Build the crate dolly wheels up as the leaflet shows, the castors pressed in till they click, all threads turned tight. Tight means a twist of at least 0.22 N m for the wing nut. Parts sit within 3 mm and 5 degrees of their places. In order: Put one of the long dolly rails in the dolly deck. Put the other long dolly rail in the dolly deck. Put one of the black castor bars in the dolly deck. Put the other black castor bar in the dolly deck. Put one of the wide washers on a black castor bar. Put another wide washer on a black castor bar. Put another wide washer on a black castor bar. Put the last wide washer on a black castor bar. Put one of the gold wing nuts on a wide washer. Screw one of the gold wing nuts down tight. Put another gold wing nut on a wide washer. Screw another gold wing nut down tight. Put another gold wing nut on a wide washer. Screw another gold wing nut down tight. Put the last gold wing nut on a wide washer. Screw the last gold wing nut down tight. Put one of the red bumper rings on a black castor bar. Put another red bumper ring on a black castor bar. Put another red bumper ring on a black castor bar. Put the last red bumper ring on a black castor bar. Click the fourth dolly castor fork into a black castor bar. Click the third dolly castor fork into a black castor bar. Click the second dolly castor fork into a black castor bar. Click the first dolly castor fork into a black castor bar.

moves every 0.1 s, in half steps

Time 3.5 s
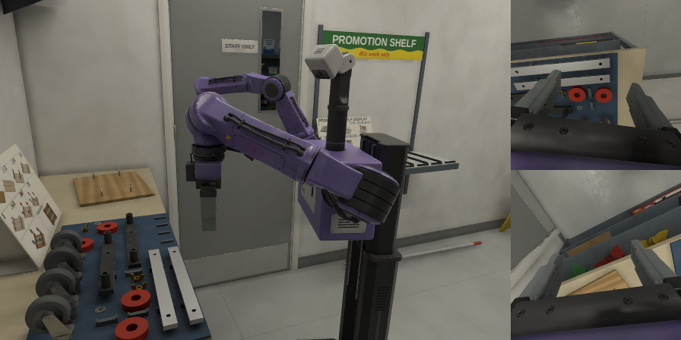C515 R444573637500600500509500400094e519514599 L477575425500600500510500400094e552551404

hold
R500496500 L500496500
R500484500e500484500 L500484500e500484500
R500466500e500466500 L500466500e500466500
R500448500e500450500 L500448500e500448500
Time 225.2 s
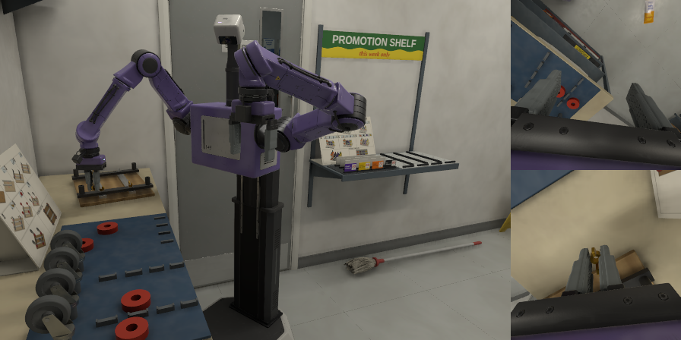C515 R345612572500600499401500488015e395493598 L498549461500600500580500440094e565525501

R468496667503492500500
R470498666503492500500
R471500668503492500500
R471500668502494499500
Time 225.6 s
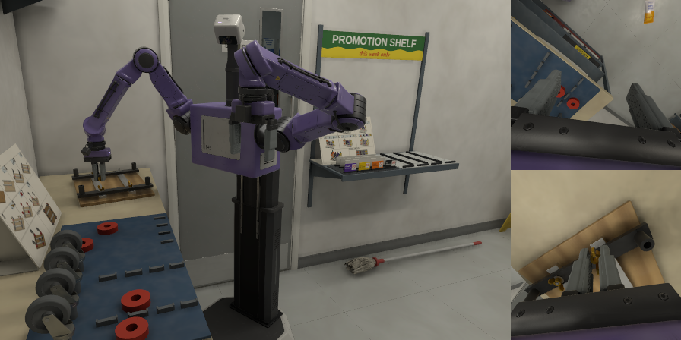C515 R340611601500600500401500483015e391490612 L498549461500600500580500440094e565525501

R472502669502494499500e474498598
R472502669502494499500e478504587
R475504669503492500500e479508563
R475502669e475514536
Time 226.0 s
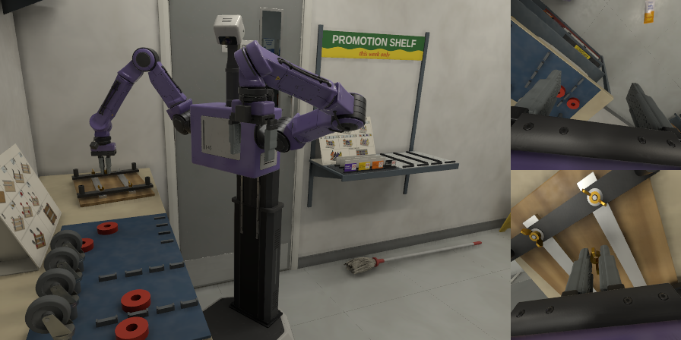C515 R335611628501600499402501480015e387490627 L498549461500600500580500440094e565525501

R475502669501494502500e469520520
R475500669501494502500e462528513
R475502669501494502500e457534520
R475502667503494500500e451540529
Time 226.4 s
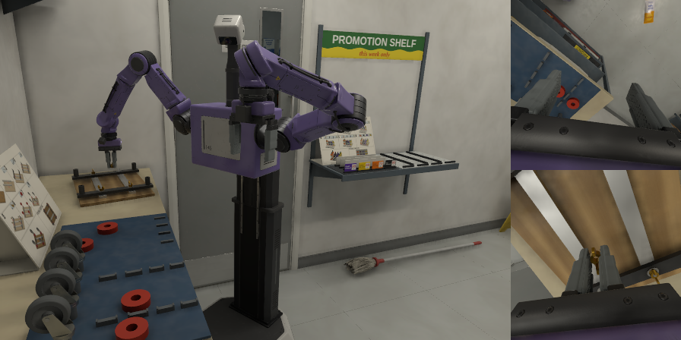C515 R332611651500600499403500477015e382494630 L498549460500600500580500440094e565525501

R478502657e452542533
R481502642503496500500e457542540
R485504615e464538535
R488506587501498502500e469534525
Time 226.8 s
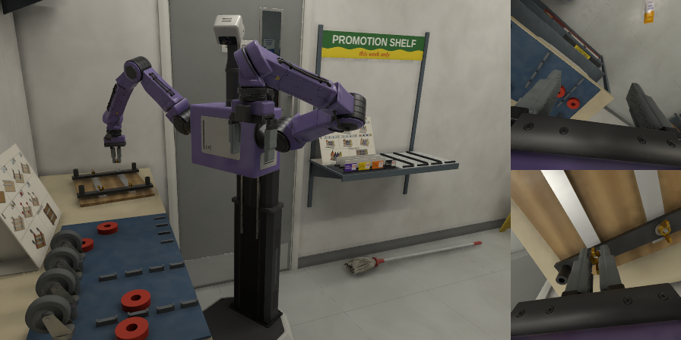C515 R328612677501600500403501474015e375500636 L498549461500600500580500440094e565525501

R493514555e476528514
R497520528
R499518511
hold
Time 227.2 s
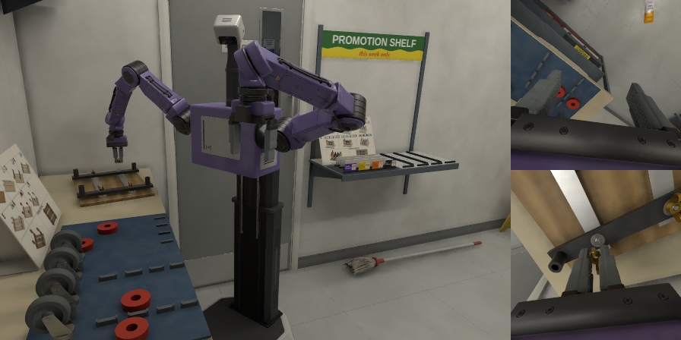C515 R327614684500600500403500474015e371504639 L498549461500600500580500440094e565525501

hold
hold
hold
hold
R498512494
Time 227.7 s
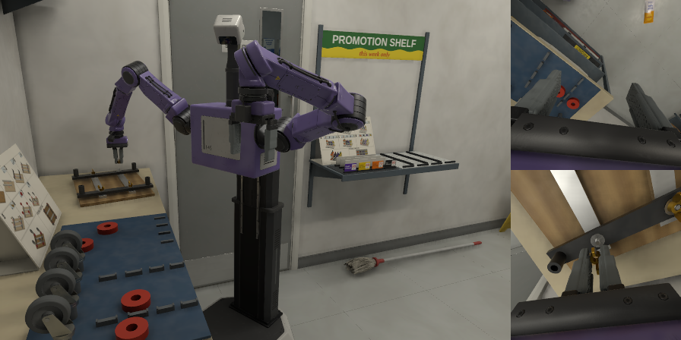C515 R327615684500600500403500474015e371505639 L498549461500600500580500440094e565525501

R497522490
R496532488
R497536493
R496532495
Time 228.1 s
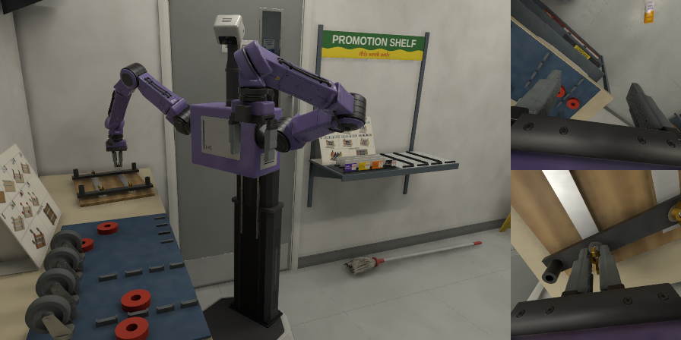C515 R326620682500600500403500474015e369507639 L498549461500600500580500440094e565525501

R499526498
R500520500
R502516499500504500500
R502514499500522500500
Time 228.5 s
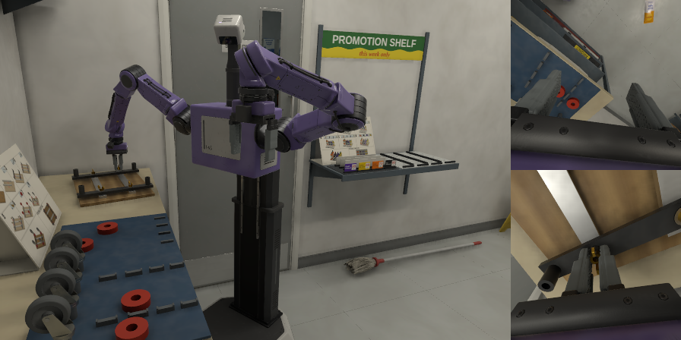C515 R326623682500600501403500475015e368509640 L499549461500600500580500440094e565525501

R498508501500548500500
R499504498500582500500
R499504498500606500500
R499504498500610500500
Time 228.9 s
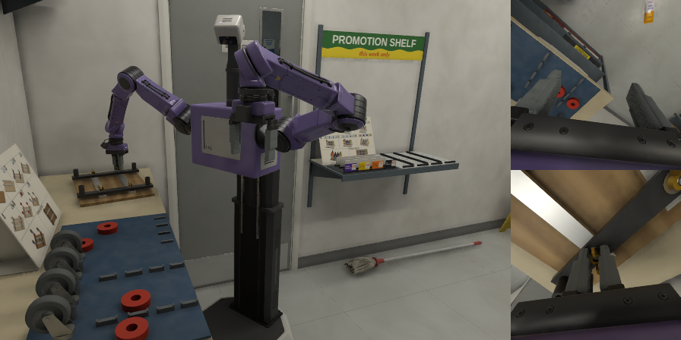C515 R326623682500600500401500517015e367510637 L498549461500600500580500440094e565525501

R499504498500596500500
R500504500500566500500
hold
hold
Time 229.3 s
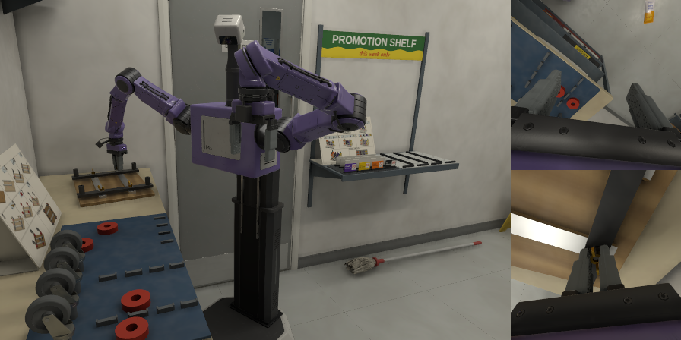C515 R326623682500600500413500550015e365512634 L498549461500600500580500440094e565525501

hold
hold
hold
R499504498500502500525
hold
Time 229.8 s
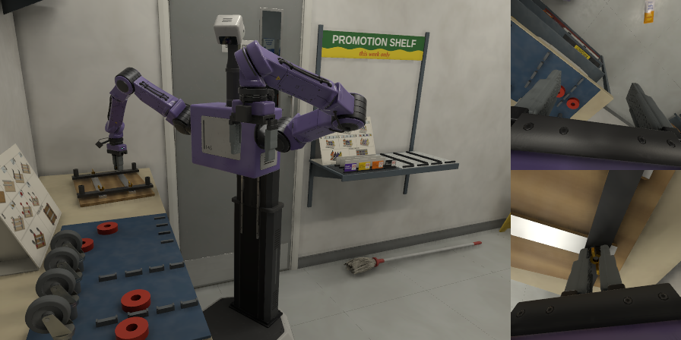C515 R326624682500600500414500551030e365512634 L499549461500600500580500440094e565525501

hold
hold
R494492489500482500500
R480480469500452500500
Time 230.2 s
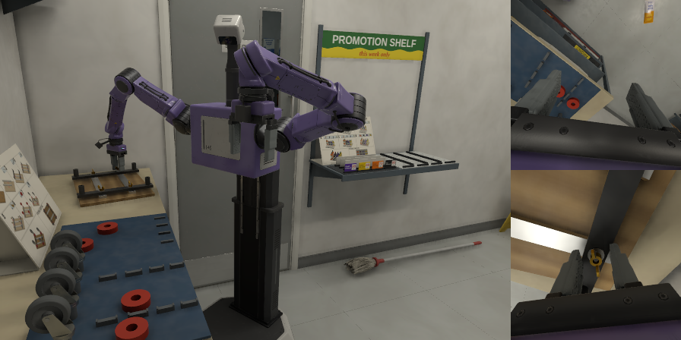C515 R326624682500600500414500550040e365512634 L498549461500600500580500440094e565525501

R469476455500424500500
R465482454500408500500
R463492463500410500500
R461498480500420500500
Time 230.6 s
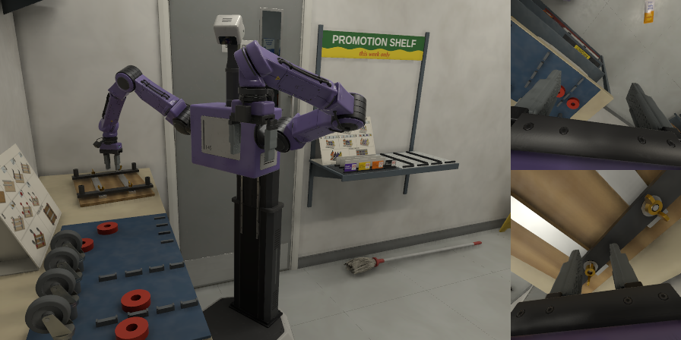C515 R321621675500600500400500509040e367509633 L498549460500600500580500440094e565525501

R461500506498442501500
R464500535498466501500
R471500557
R484502572
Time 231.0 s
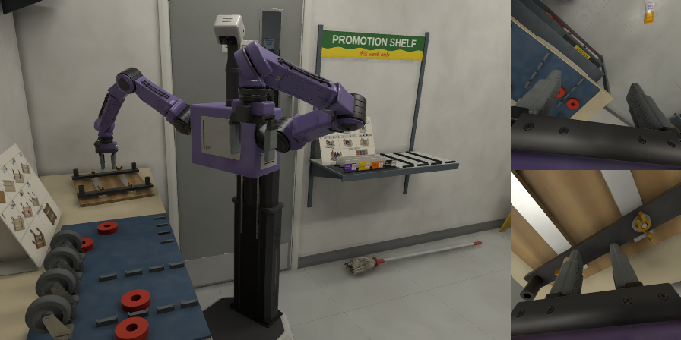C515 R316621677500600500401500484041e365512638 L498549460500600500580500440094e565525501

R501502571
R523502561
R541500539
R554498516
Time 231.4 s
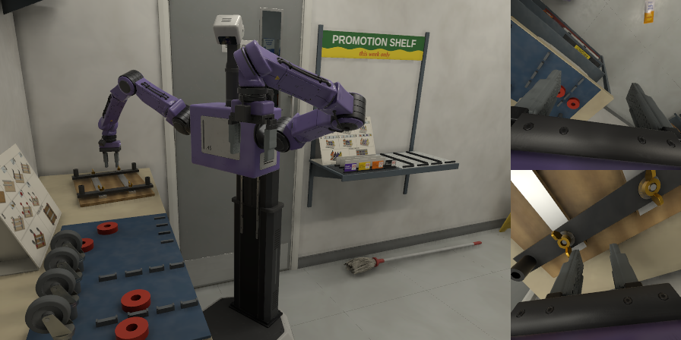C515 R317621688500600499401500483040e365514644 L498549461500600500580500440094e565525501

R555498489
R548498464
R535500441
R518500427
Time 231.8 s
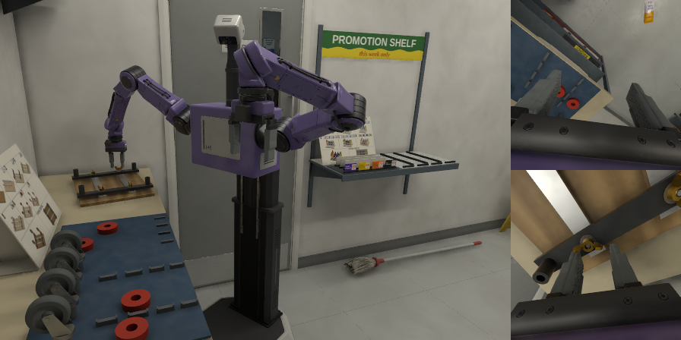C515 R324621685499600500401499483040e368509641 L498549461500600500580500440094e565525501

R501500428
R478500438
R461500462
R447502486
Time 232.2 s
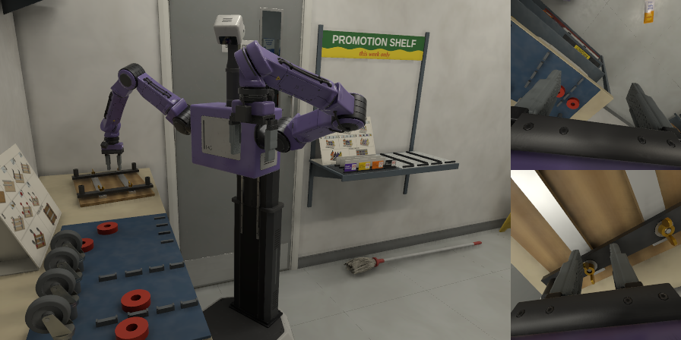C515 R323621675500600500401500483041e368507635 L498549460500600500580500440094e565525501

R446502510
R452502536
R465500559500500500500
R482500573
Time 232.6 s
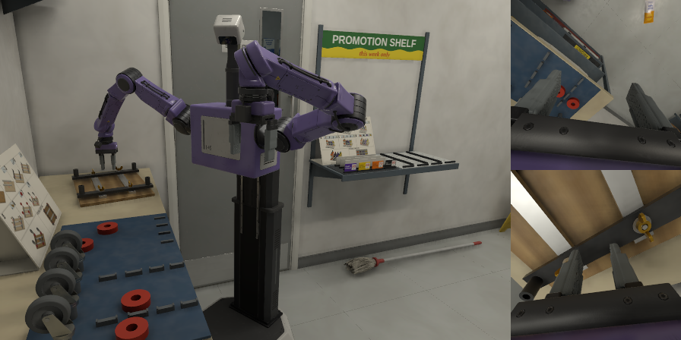C515 R315621678500600500401500483041e365512638 L498549460500600500580500440094e565525501

R502500573
R523502561
R541502539
R553500514
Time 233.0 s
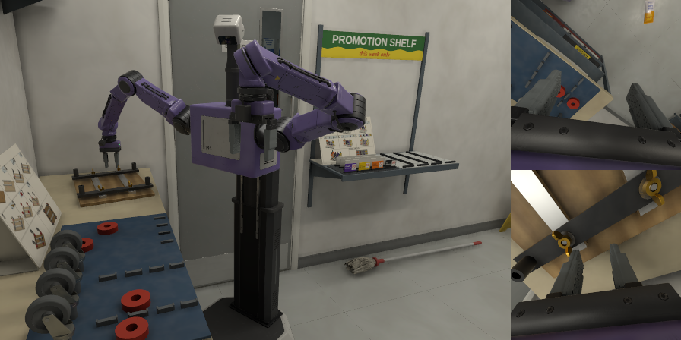C515 R316621687500600500401500483040e365514643 L498549461500600500580500440094e565525501

R554498490
R548498464
R536500455e511476466
R522500464
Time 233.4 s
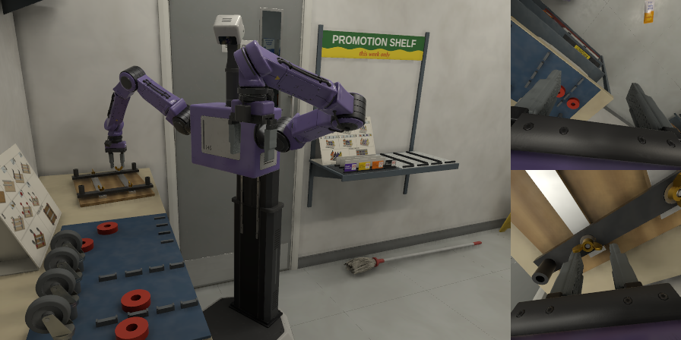C515 R324621685499600500401499483040e368509641 L498549461500600500580500440094e565525501

hold
hold
hold
hold
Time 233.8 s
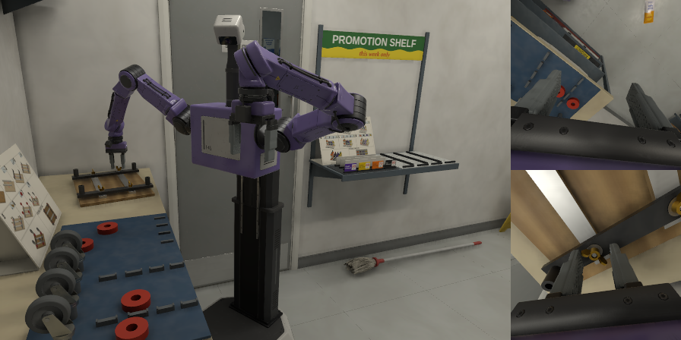C515 R326621682500600500401500483040e368508639 L498549460500600500580500440094e565525501

R497500477
R495500453
R482500443
R468500451
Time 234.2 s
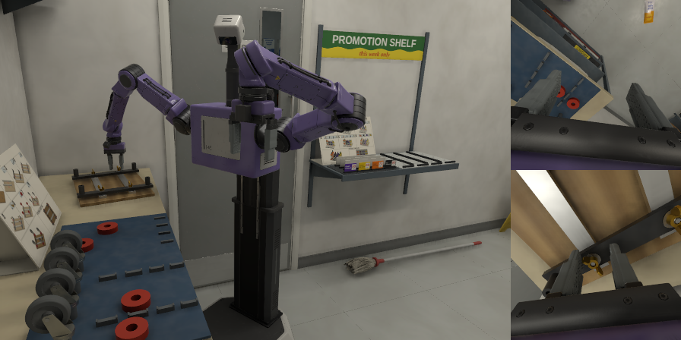C515 R325622677500600500401500483040e368508636 L498549461500600500580500440094e565525501

R453500474
R446500497
R448500524
R456500548
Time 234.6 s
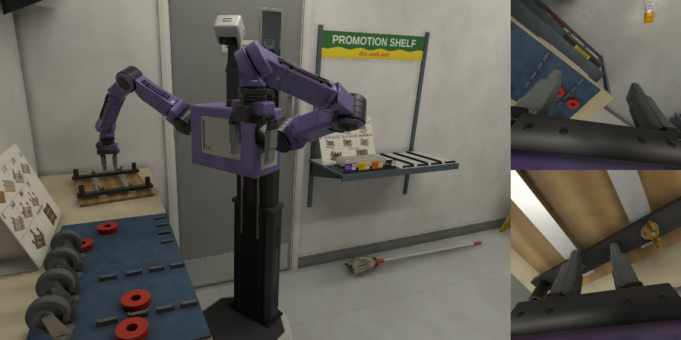C515 R318621675500600500401500483040e366511635 L498549461500600500580500440094e565525501

R474502567
R491500574
R513502567
R533502550
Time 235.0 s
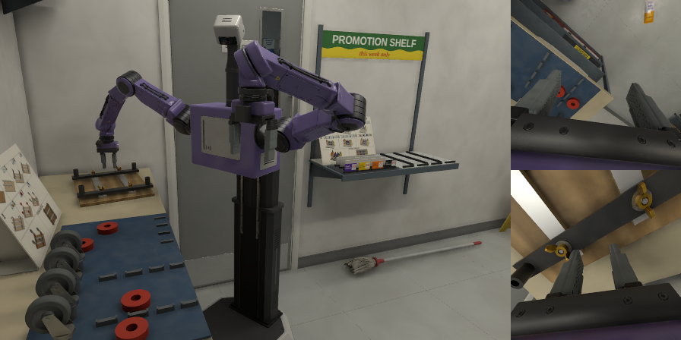C515 R314621684500600500401500483040e364515641 L498549460500600500580500440094e565525501

R548500528
R557500503
R552498476
R544498452
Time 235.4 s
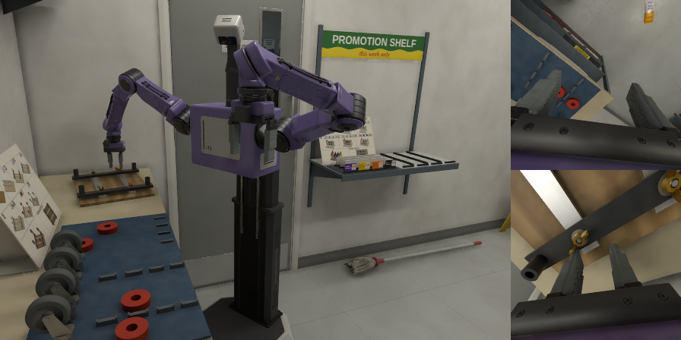C515 R322622687500600500401500483040e366512642 L498549461500600500580500440094e565525501

R527500435
R511500424
R489500432
R469500448
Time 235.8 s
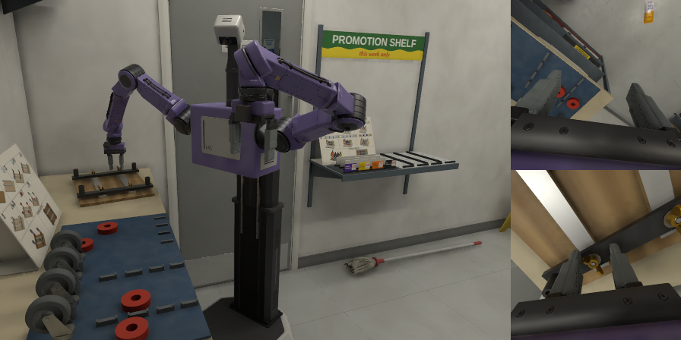C515 R325622677500600500401500483040e368508636 L498549461500600500580500440094e565525501

R453500474
R446502497
R449500526
R456500548
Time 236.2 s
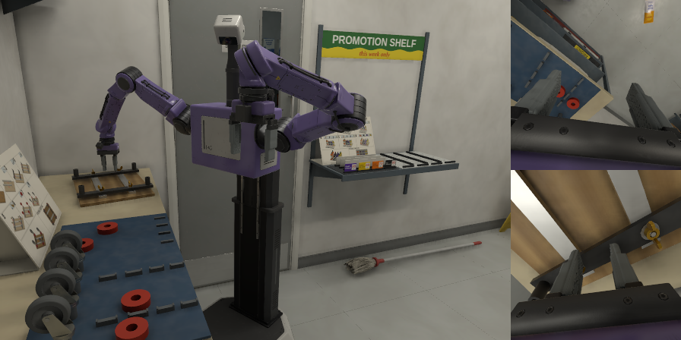C515 R318622675500600500401500483040e366511635 L498549461500600500580500440094e565525501

R474500567
R491502574
R513502567
R533502550
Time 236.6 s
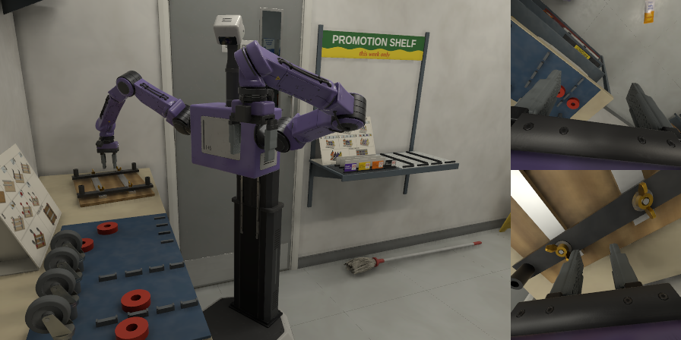C515 R315622685500600500401500483040e364515641 L498549461500600500580500440094e565525501

R547500526
R555500504
R551498477
R543500458500494500500
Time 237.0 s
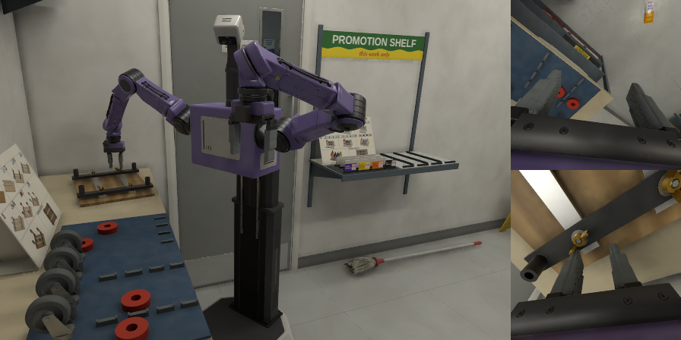C515 R321622688500600500401500483040e366512642 L498549460500600500580500440094e565525501

R531504459500468500500
R521510472499440498500
R510514487502416499500
R503514495499410498460
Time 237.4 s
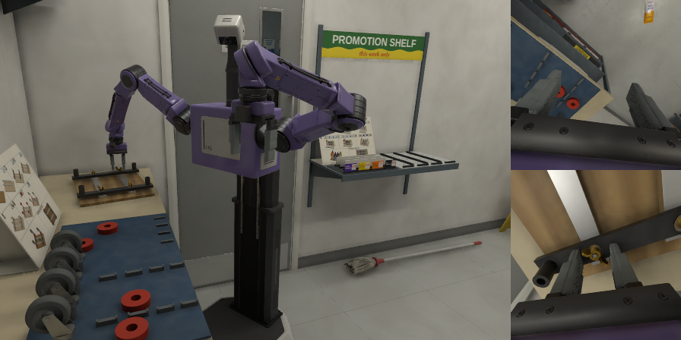C515 R326623682500600500409500459040e369508642 L498549460500600500580500440094e565525501

R500512500500432500500
R498506501500460500500
hold
hold
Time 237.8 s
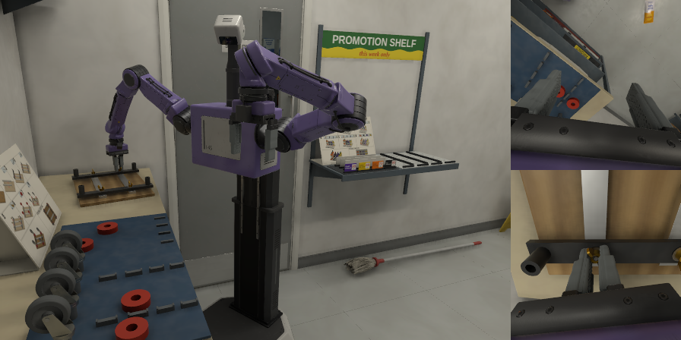C515 R326624682500600500425500434014e369508645 L499549461500600500580500440094e565525501

hold
hold
R499504498500546500500
R499504498500590500500
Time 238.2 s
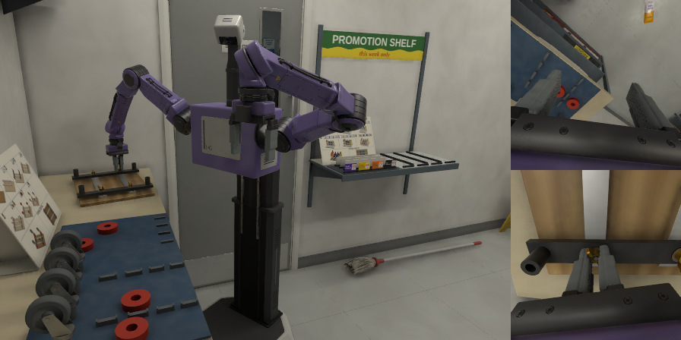C515 R326624682500600500423500436014e369508644 L499549461500600500580500440094e565525501

R499504498500628500500
R499504498500642500500
R499504498500646500500
R500504500500644500500
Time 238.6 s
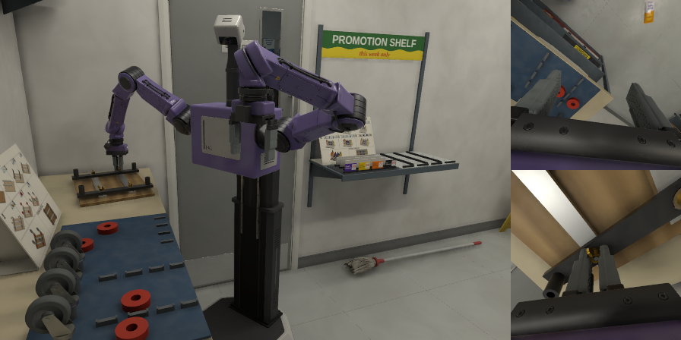C515 R326624682500600500400500501014e367510638 L498549461500600500580500440094e565525501

R500504500500626500500
R500502500500602500500
R499502498500568500500
hold
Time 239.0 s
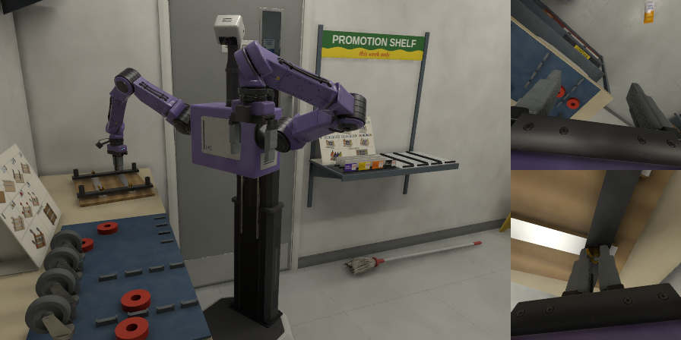C515 R326624682500600500417500556014e365512634 L498549461500600500580500440094e565525501

hold
hold
hold
hold
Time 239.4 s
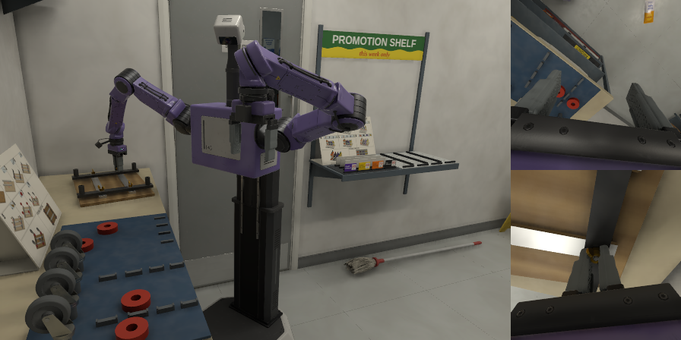C515 R326624682500600500421500561014e364513633 L498549461500600500580500440094e565525501

R500502500500506500533
hold
R498502501
hold
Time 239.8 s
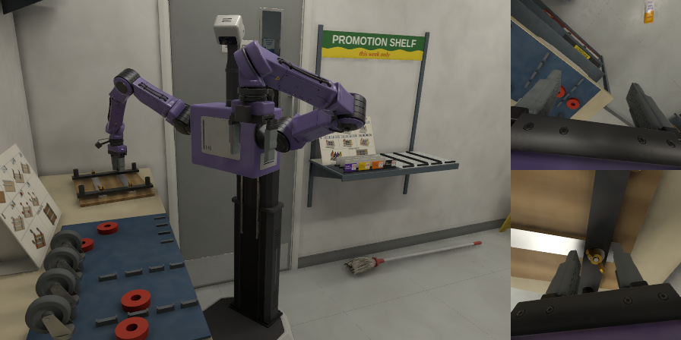C515 R326625682500600500422500563047e364513633 L498549461500600500580500440094e565525501

R500492500e500500490
R500476500500500500500
R502460496
R503450487500498500500
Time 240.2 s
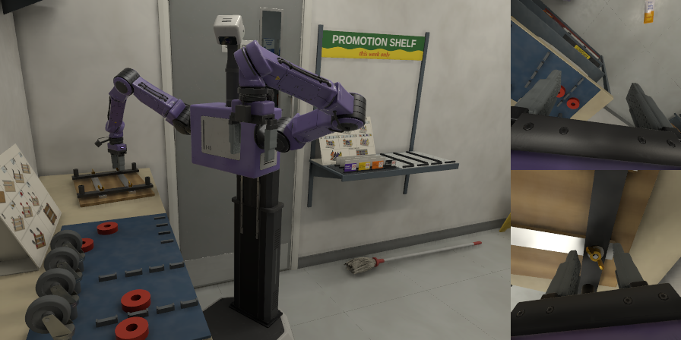C515 R326623682500600500422500563047e365512632 L498549461500600500580500440094e565525501

R504450466500494500500
R508456437500490500500
R510466402500484500500
R515472369499478498500
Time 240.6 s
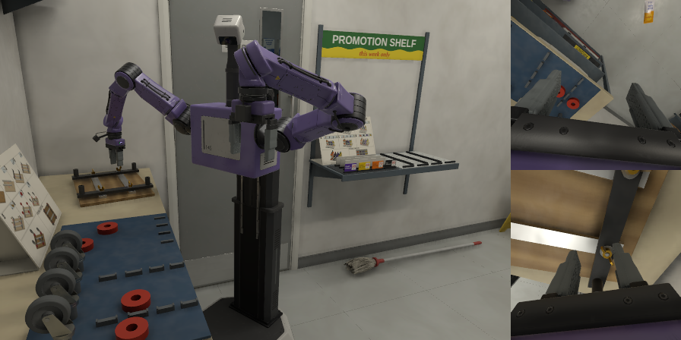C515 R327615676499600500420500560047e369506625 L498549461500600500580500440094e565525501

R519478348499472498535
R522482336499466498500
R525488333500464500500
R526492332500460500500
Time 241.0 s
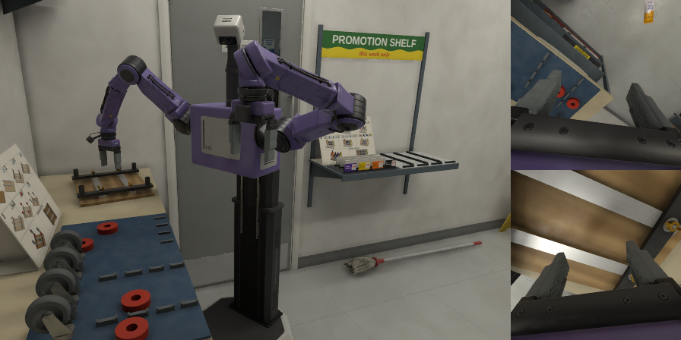C515 R330611650499600500411499545082e379500610 L498549460500600500580500440094e565525501

R531494331499460498500e569482413
R534496331499458498500
R538498333499456498500
R542498332499454498500
